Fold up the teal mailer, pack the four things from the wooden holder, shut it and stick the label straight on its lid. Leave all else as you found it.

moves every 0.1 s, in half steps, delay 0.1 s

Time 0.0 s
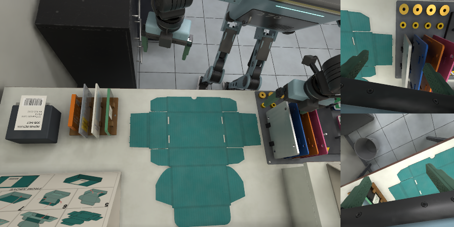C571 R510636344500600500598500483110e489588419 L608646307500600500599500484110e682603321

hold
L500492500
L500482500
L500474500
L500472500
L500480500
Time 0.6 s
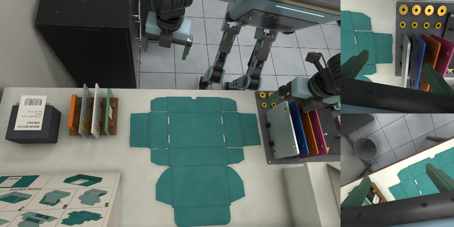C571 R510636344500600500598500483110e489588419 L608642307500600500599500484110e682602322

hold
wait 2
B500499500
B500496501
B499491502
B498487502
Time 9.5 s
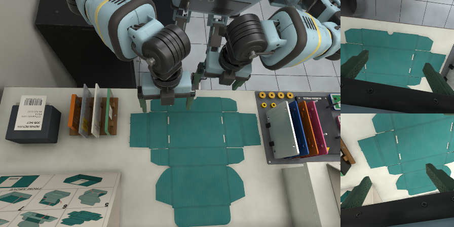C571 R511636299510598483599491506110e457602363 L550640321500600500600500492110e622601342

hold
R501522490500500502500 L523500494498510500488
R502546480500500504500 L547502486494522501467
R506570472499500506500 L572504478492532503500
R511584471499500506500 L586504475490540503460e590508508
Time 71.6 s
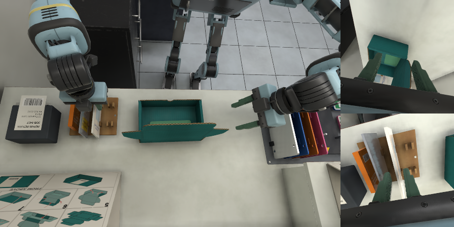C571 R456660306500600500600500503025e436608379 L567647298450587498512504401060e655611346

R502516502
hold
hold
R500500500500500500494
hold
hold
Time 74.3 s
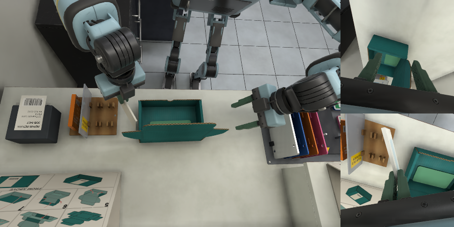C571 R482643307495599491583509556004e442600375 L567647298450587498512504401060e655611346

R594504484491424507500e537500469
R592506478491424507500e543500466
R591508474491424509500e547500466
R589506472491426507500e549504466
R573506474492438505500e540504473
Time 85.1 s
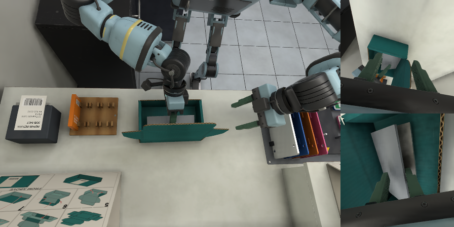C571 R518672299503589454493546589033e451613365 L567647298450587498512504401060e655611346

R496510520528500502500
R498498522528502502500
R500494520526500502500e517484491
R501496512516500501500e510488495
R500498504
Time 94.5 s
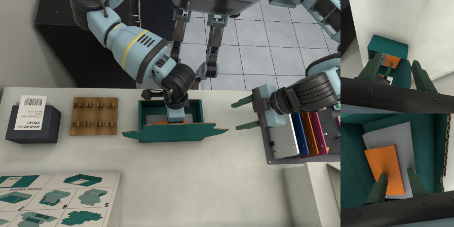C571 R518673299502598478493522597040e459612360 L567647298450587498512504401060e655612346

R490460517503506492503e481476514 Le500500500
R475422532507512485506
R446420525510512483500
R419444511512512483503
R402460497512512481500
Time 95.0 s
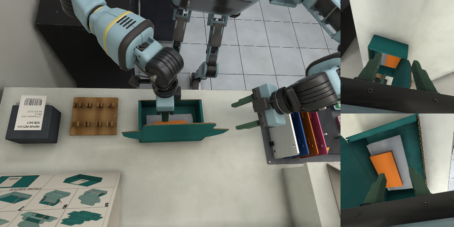C571 R509659304511598483502517599049e451608366 L567647299450586498512504401060e655612346

R396470491512512481503e452504540 L498500498
R397474487512512483500e463502535 L497500488500494502500
R401474479512514483503e478500522 L494502475500488504500
R421476459509512485500e505502494 L489506467502484504500
R441476439509510487503e535500467 L481504464501480506500
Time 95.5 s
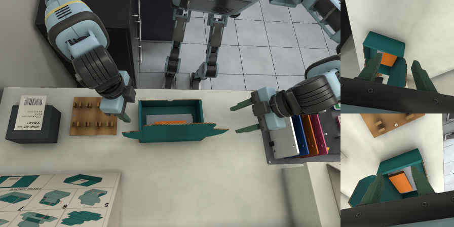C571 R481650300526596491516505599055e439608376 L566648295449586495518505402060e654612346

R474480433509510487500e557498451 L474502472501480508500
R506484434507510489500e571498446 L469504483501480508500
R527486440507510489500e583498445 L465502491499482506500
R543492464505510488500e557500463 L466502495499484506500
R553500491505508490500e521504486 L470502497500486504500
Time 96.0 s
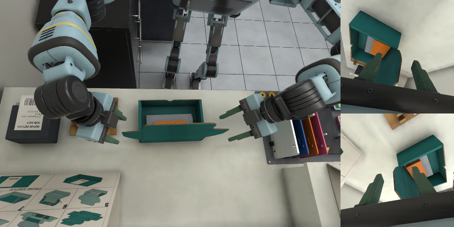C571 R480646284539592496525494597058e455608363 L558648289445582486536508407060e649613344

R536502501502504496503e502502498 L480500500500492502500
hold
hold
hold
hold
hold
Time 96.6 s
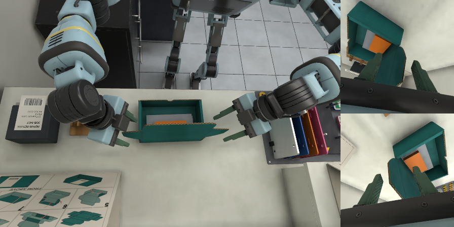C571 R486646283541591496527492596061e458608361 L555649289445581483540508409060e647612343

R501500506496516500477 L497500508496484500478
R505500514492532501460 L493502515492468497460
R504500522490544501460 L488500521492456497461
R508500523490552499460 L488500521492448497460
R512502521492558499468e452488546 L484502521494442497500e476476496
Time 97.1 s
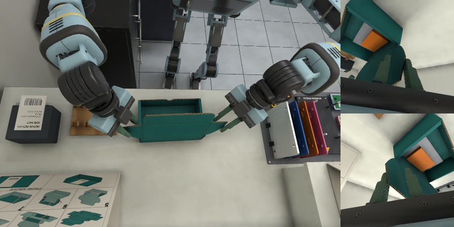C571 R487646287537591480552498586025e447609368 L553649292453581465563503422019e649608344

R514502519496562500500e467480535 L480502518496436500500e453482492
R511502515498570500500e480480526 L481502512498428500500
R513502513498576498500e495480510 L479504510500424500500
R515502511498574498500e506476501 L477504508500426502500
R517504510496568498500e512476495 L477504506498430502500
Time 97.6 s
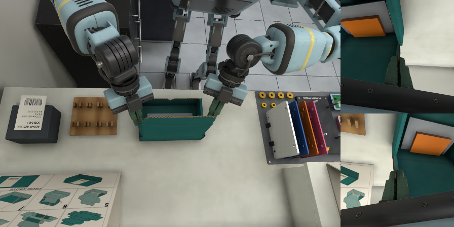C571 R492646291514590458595500531003e440603376 L547649297490579440598499482002e628600342

R515506511488552497500 L481508508490446503500
R511510517478534496500 L485512513478466502500
R506516521468518495500 L490518517468484499500
R504522524462504497500 L494522520462496499500
R502528526458498496500 L496528522458500496500e470504503
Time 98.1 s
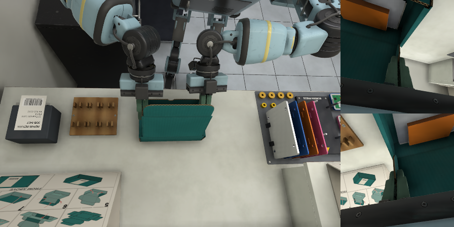C571 R494648295501577437600499501003e437603380 L544651300509564424599502512002e615600343

R502532528456498494500 L496530520456500496500e457502506
R502534526456498494500 L496532518456502494500e447512507
R504532520462498495500 L497532514460502495500e449526506
R505524512478496496500 L497522508474502496500e468522503
L498510504
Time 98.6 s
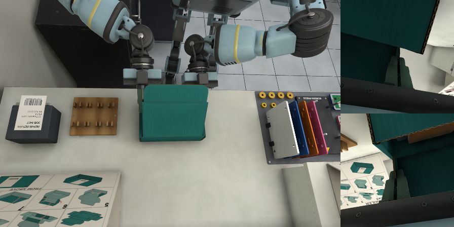C571 R493654301502544410600498501003e428616389 L543658304510526404599504511002e603603344

R506508503
hold
R506506503504498498520
R506506505
R499500506502498500515
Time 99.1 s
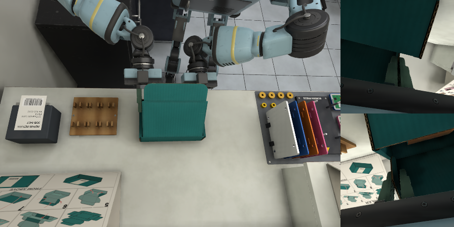C571 R494655302503543410600497502019e427618390 L543658304510525404599504511002e602604344

R494486528
R488472551504498500505
R476468542511486509500
R464472519521470518500
R457474504524462520505
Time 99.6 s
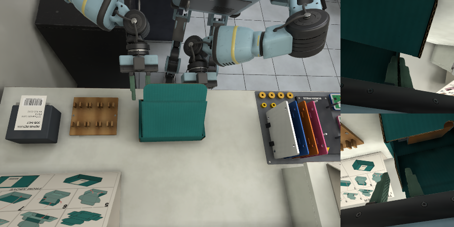C571 R489649310511551415599503514032e421614402 L543658304510525404599504511002e602604344

R468468493524462520500
R483462484524462520500
R492460479524462520500e514458481
R496458478526460522505e523458462
R502452474532454527500e536468435
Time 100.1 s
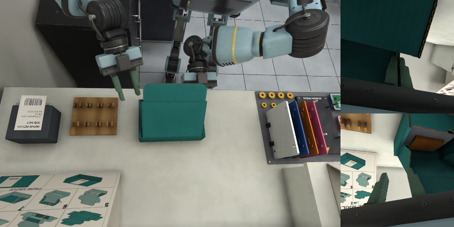C571 R484640307526570434587512547042e421606404 L543658304510525404599503511002e602604344

R513448471534448527505e550476414
R529454472536444527500e571464402 L500504500502500500500
R540460473537442531505
R556474481537440533500
R569496490541436534505
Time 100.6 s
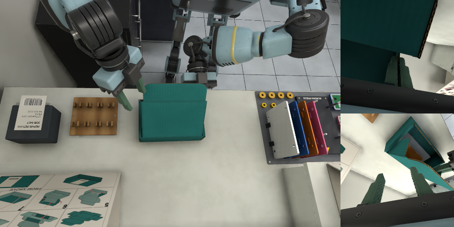C571 R491627300528593477548507588052e438596381 L543658304510525404599504511002e602604344

R573516496543434536500
R572528500541434538500
R560534501532450529500e633504443
R544532502519472518500
R522522502507488509500
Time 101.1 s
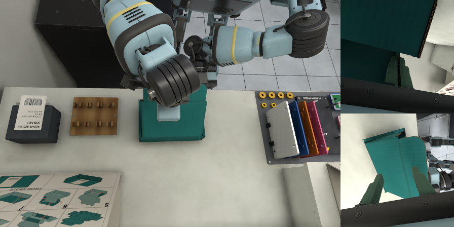C571 R511632300501598521496479598057e477593358 L543658304509525404599504511002e602604344

R508510501500496502503
hold
hold
hold
hold
R499510516502502500500
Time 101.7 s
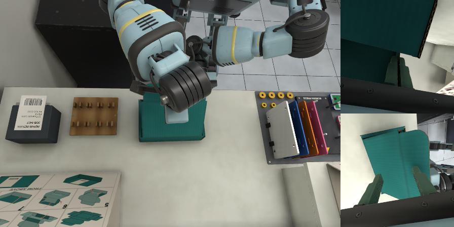C571 R513634300499597522493478597060e481594356 L543658304509525404599504511002e602604344

R499520530504502500500
R497528530
R498534522
R499540512
R500540504500500500497
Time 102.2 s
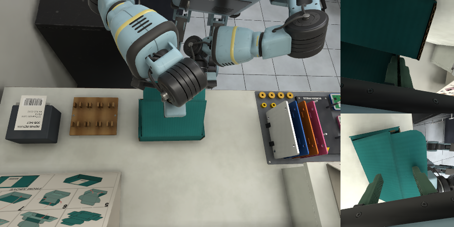C571 R513640306499597524494476597060e474596358 L543659305509524403599504510002e601604344

R498534496494500499500e486506503
R499528492486500499487
R499522490472500500500
R501520488460500499488
R501516488456498496500 L498500502
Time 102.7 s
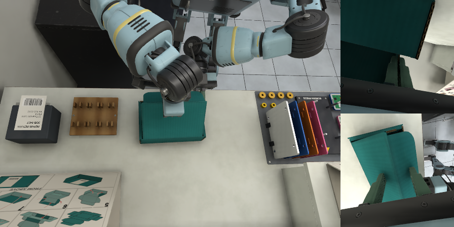C571 R512646305499599510494490599044e468597359 L543659304510525404599503511002e602604344

R501514488458498494490
R501512486464500497490e460498525
R501510488472500498500e474494518
R501508492484498499497e483500511
hold
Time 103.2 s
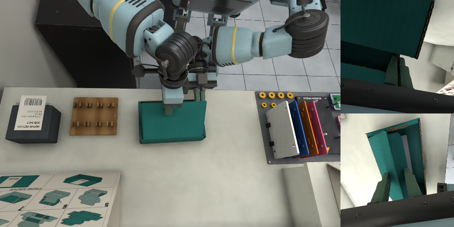C571 R513647303501597477494523597028e456595366 L543659304510526404599503511002e602604344

R500506496498500500500
hold
hold
L498502500500502500512
L497504506
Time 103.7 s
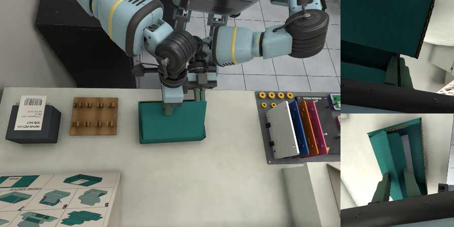C571 R513647303501597476494524597027e455596367 L543659304510526404599503511005e602604344

L497504530
L495500556
L494498568502502500500e481498506
R500508498498500500500 L498498566508508497500e492488505
R500514502490500499500 L516492552523526486500e542460498
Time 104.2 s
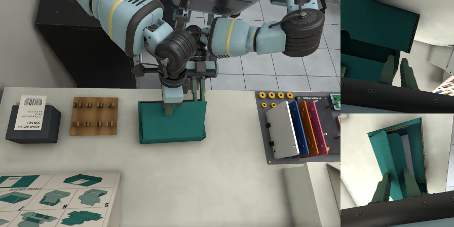C571 R513647303501597476494525597027e455596367 L542659317508527404600503509014e599605345

R499520508482500498500 L535490531538546475500e603438493
R499524510478500498500 L554488507547556472500e655430499
R499522510476500498500 L560484485547556472500
R499522508480498498496 L545486470542550474500
R499520506482498496509 L526488460538546477500e600462531
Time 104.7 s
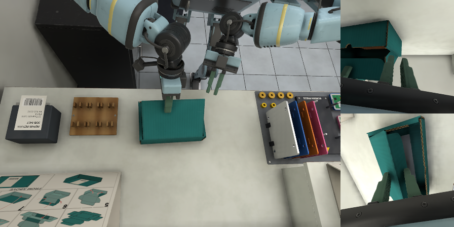C571 R512651305503591458495542590028e448597371 L554656321479562424592485463014e628590345

R499518506484500497490 L514488455536542481500e562464529
R499516506486500499497 L504488456532538483500e531482517
R500516504486500499500 L498490456530536483500
R498516504486500499504 L496492457528534482500
R498512502 L494496471517522489500
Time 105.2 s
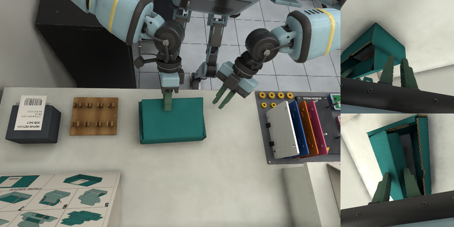C571 R512655307504583444495556583028e444600374 L556653309470585457568488428014e644584351

R498506500498500500500 L499500492506508497500
L500500500
hold
L500502500
R500502500498500500500 L499500494502504498500
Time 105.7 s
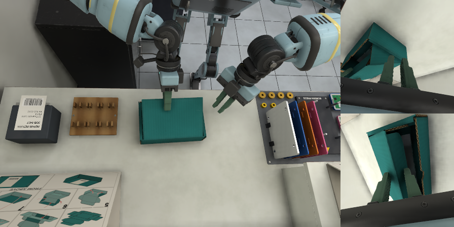C571 R512655307504581442495558581028e443601374 L555652306470588464563490423014e642586349

R500508502492500499500 L496496476515518491500e488542479
R498514502488500499500 L494494459525532484500e469570465
R498518502486500499500 L496498455532536481500e446562469
R500520502482500496500 L496496457530534483500
R500520504482500496500 L495496467521528488500
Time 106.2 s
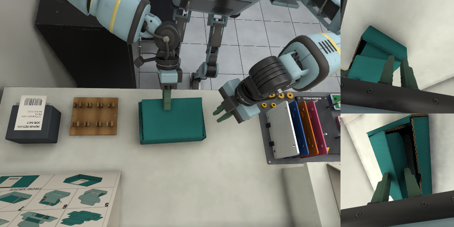C571 R512658308505575434496566575029e441604375 L554651298476596489543501410014e636597344

R500512502490500499500 L497498484511516493500
hold
R500502500
hold
R500500500510498501500
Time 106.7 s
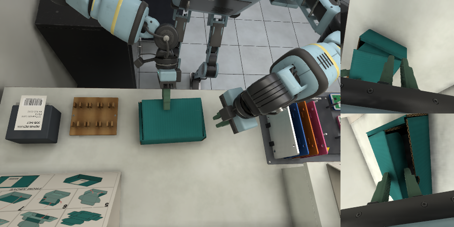C571 R512660308505570429497571570029e439607376 L554651295479598499533506406014e626600342

R498496500532498505500e511492491
R496492500551496509503
R498494502559498509500
R498494502556500507506
R499496506548500504500
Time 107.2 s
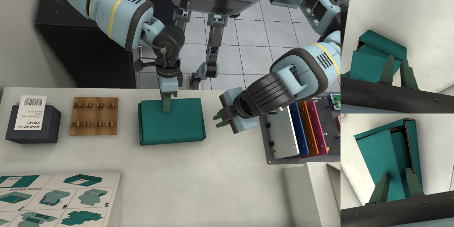C571 R512658309503592461492539592039e445603372 L554651295480598499533506406014e626600342

R499498510538500503514
R499502516524500502500
R499506516512500501513
R498516520
R498524518
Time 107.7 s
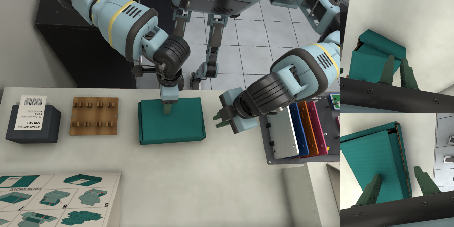C571 R512659313502599486492514599067e451602367 L554651295480598499533506406014e626600342

R497530514
R497532508
R500530504
R500524502
R500516500
